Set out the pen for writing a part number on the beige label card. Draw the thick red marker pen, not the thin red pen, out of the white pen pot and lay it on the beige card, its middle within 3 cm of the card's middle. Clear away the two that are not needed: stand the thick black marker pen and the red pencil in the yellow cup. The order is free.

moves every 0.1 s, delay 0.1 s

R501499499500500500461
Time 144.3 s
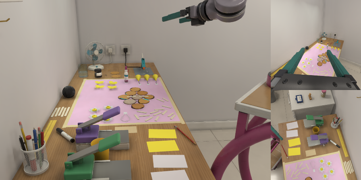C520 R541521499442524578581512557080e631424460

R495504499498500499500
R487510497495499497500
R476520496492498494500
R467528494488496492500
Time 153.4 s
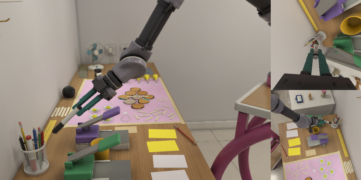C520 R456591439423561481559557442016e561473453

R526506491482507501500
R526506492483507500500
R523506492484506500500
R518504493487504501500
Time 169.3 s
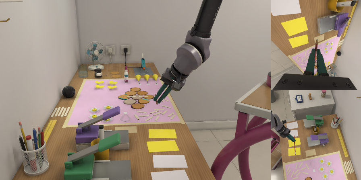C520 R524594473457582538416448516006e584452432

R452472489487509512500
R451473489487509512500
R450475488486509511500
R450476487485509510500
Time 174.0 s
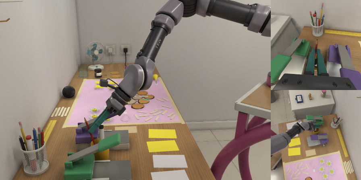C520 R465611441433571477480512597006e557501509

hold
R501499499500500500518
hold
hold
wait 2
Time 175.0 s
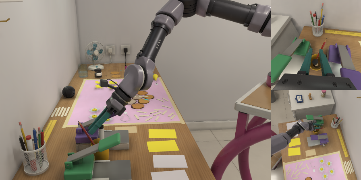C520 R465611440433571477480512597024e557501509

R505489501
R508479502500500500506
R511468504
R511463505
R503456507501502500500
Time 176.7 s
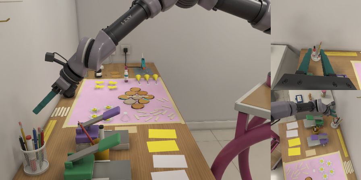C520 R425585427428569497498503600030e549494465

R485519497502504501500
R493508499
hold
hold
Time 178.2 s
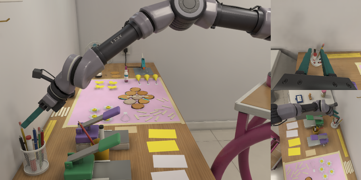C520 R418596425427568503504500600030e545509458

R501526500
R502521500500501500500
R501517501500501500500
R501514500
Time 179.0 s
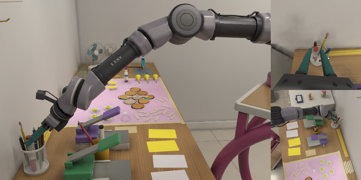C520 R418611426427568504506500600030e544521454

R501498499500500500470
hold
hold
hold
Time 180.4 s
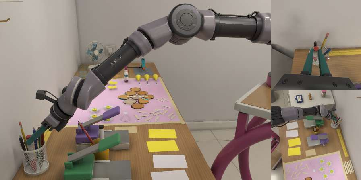C520 R418611426427568504506500600016e544521455

R501488500
R501477500
R501465500
R502460500
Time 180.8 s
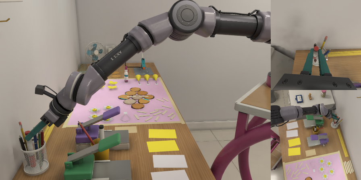C520 R418605426427568504506500600016e544518455

R502455500
R502455501501499500500
R504453503505496500500
R506450505509492499500
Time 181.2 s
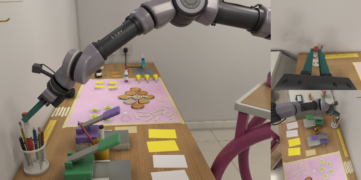C520 R418588426427568504505499600016e546506458

R508447508512489499500
R509447509513487498500
R512453511514487499500
R515463513514487499500
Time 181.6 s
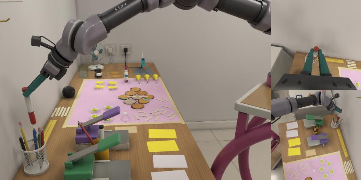C520 R421567429427568504489482598015e550492464

R519474515515486499500
R521481518515486498500
R524489519514486498500
R525493520514487498500
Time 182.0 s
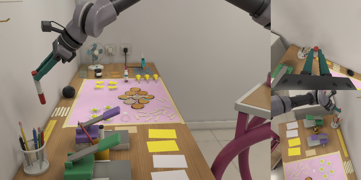C520 R428557436427569505470462588015e556480472

R526497521514487498500
R527499522514487498500
R528502523514486499500
R529504523514486499500
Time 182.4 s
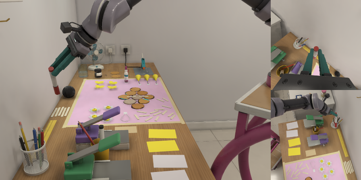C520 R439557445428569505454447571015e562471479

R529506523514487498500e516484517
R529507523514487498500
R530509524514486498500
R531510524514486498500
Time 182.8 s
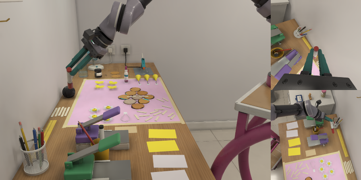C520 R451560454428570505441436548015e569463486

R530511524514487498500
R530512524514487499500
R529513523514486499500
R528514522514486498500e511496519
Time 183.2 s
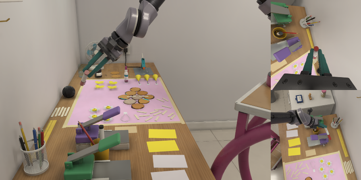C520 R463565465429570505432430522015e575458491

R526514520514486498500
R526515520514486499500
R525516518514486499500
R525517518514487498500
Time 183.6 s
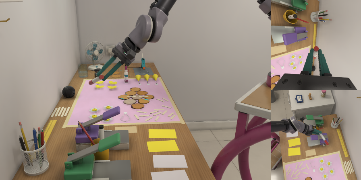C520 R474572473429571505429430494015e580457499

R523518518514487498500
R522519517514486499500
R521521515514486499500
R521521514514486498500
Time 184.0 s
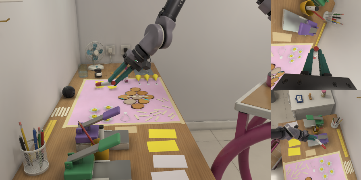C520 R483580481430571505432435466015e581458505

R520523513513486498500
R518523513513486499500
R517525512514486499500
R516526510514486498500
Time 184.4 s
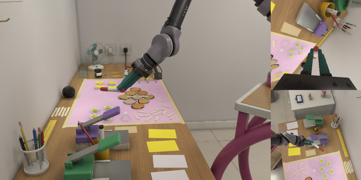C520 R491590486430572505440446441015e581462510

R515527509514486498500
R514529507514486499500e489519509
R513530506514486499500
R512530506513486499500
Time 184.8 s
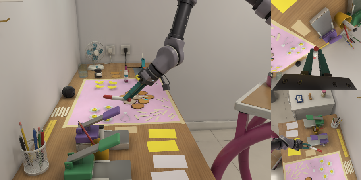C520 R497602490431572505453461421015e577469513

R512530506513486498500
R512530507514486498500
R512530506514486499500
R512530506513486499500
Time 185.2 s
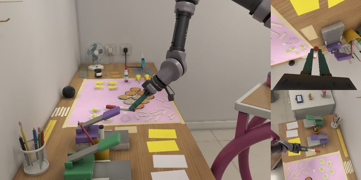C520 R501615493432573505471479407015e572477515

R511529506513487499500
R510525506512488499500
R508519503509491499500
R506513503506494499500
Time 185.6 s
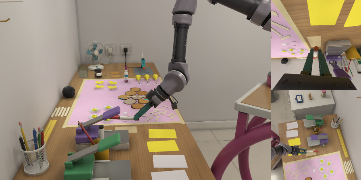C520 R505627495432573505488496401015e566486514

R503506501
hold
R501499499500500500500
hold
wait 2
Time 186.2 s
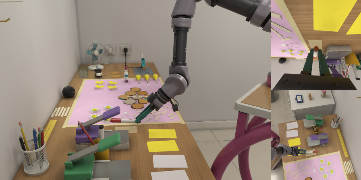C520 R506629496432573505492500400015e564489514

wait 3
R500499499
hold
R500499499
hold
hold
R501506499
R501512499
R500515499
R500513499
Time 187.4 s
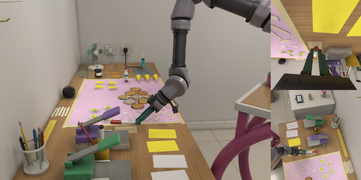C520 R506632496432573505492500400015e563492514

R501512499
R501509500
R501505500
hold
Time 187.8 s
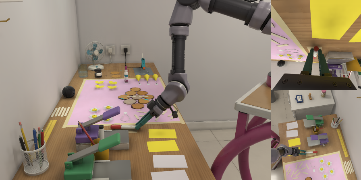C520 R506638496432573505492500400015e561497515

hold
hold
R501499499500500500520
hold
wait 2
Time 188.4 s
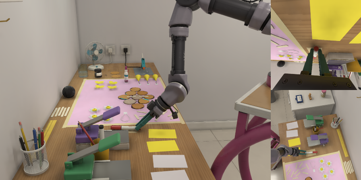C520 R506638496432573505492500400024e561498515

hold
hold
R501494499
R502484499
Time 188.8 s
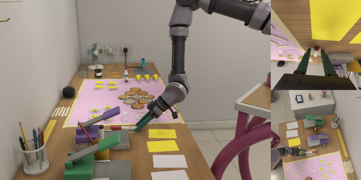C520 R506638496432573505492500400035e561498515

R504472499
R506462500
R508457499
R509454499e522456494
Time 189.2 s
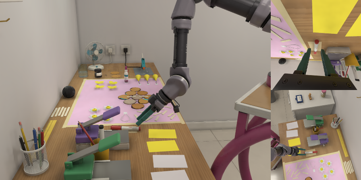C520 R508629496432573505492500400035e565488514

R509458499e522461494
R507468499e518470495
R504481499
R502491499
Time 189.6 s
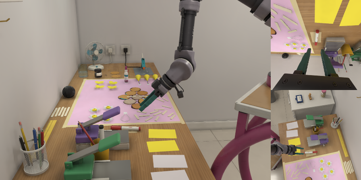C520 R511612495432573505492500400035e573472511

hold
hold
hold
hold
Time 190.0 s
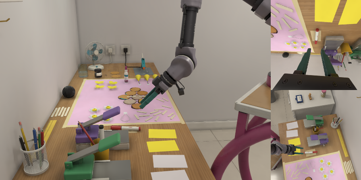C520 R512610495432573505492500400035e574470511

hold
hold
hold
hold
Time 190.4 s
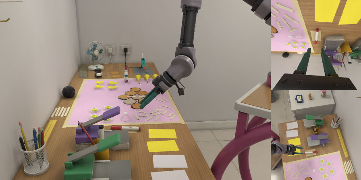C520 R512610495432573505492500400035e574470511

hold
hold
hold
hold
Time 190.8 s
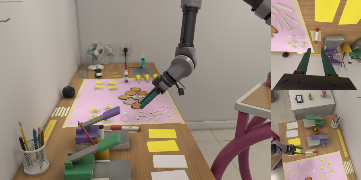C520 R512610495432573505492500400035e574470511

done
